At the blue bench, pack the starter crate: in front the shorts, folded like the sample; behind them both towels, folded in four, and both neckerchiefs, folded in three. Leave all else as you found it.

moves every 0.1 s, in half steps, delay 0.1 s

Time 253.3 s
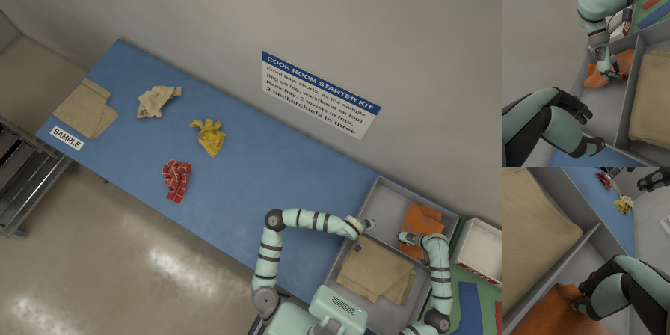C570 R655909313509600502417507555000t513525604i518538604m503537605e667880230 L606877319500600500409500459031t513483604i517439605m503439605e514854323

R495514509498500498500
R493514509
R491514507500500498500
R491516507499500496500
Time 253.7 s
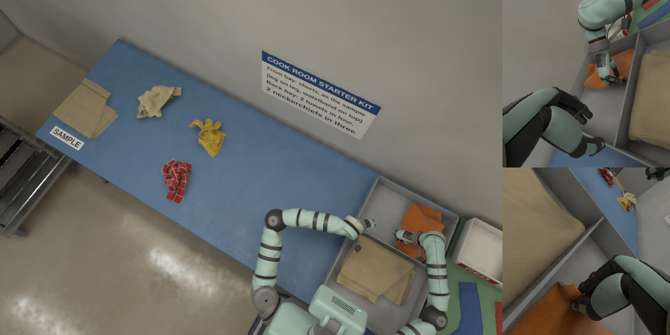C570 R654914315511599501417509555000t513525604i518538604m503537605e666881233 L606877319500600500409500459031t513483604i517439605m503439605e514854323

R491516507499500496500
R489516506497500495500
R489516504497500493500
R489514504497500493500
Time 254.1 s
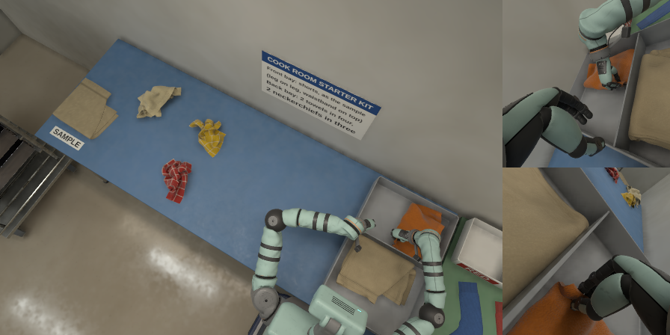C570 R652918317514599499417512554000t513525604i518538604m503537605e664883235 L606877319500600500409500459031t513483604i517439605m503439605e514854323

R491510503497500493500
R493506503497500495500
R496502501
hold
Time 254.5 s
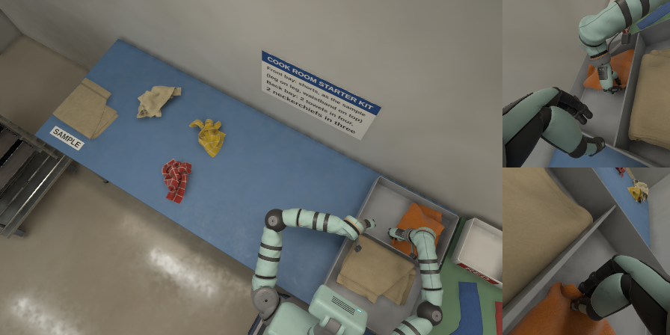C570 R651920318518598496418517554000t513525604i518538604m503537605e663883237 L606877319500600500409500459031t513483604i517439605m503439605e514854323

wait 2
Rt504536483i496478486
R496496499t503527489i498488493m501498496
Rt501507498i500510501m500514500
R496496499t500491501i500520502m500522501
R494496499t500488500i500523500m500519500
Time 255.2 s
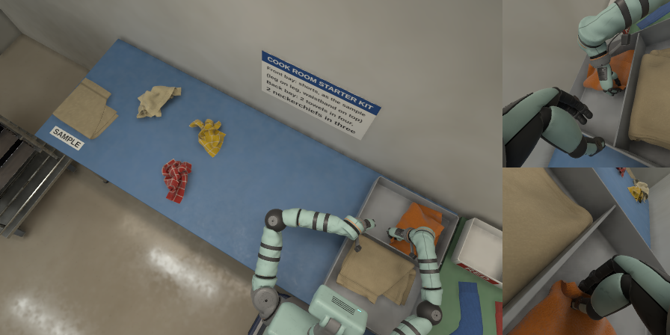C570 R651920318518598496418517554005t513527604i518544605m504545605e663883237 L606877319500600500409500459031t513483604i517439605m503439605e514854323

Rt500485500i499520499m500516500
R496496499t500493500i500509499m500508500
R496496499t500498500i500502500
R496496499
